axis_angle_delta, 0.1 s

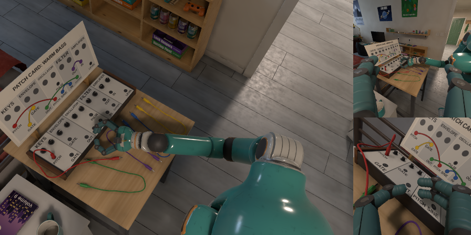R 574 -214 79, 95 16 -26, 28 -79 54, 18, tips 0 -18 129, 12 17 131, -12 17 131. L 326 207 350, 28 -96 -7, -96 -28 -2, 126, tips 0 75 145, 12 -74 147, -12 -74 147. Base. Camera 286 175 1071, 3 -51 -86, -93 -33 15

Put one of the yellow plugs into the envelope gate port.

right position: -1.9 -4.3 -0.2; rotation: -0.87 0.41 0.26 21.2; gripper: 1.8; thumb: 0.0 0.0 0.0; index: 0.0 0.0 0.0; middle: 0.0 0.0 0.0
left position: 0.0 0.0 0.0
base: 0.0 0.0 0.0
